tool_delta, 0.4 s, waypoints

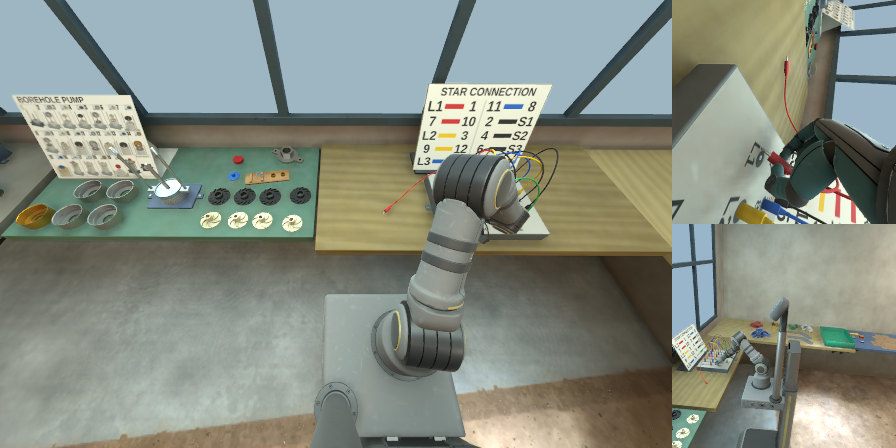R 396 602 469, 34 72 60, -87 0 50, 3, tips 16 26 90, 16 45 91, 6 38 53. Base. Head 0 57. Camera 664, 0 84 54, 100 0 0

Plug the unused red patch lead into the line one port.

R503498500500500500497t501511494i503487491m500500500 B500500500 E499500
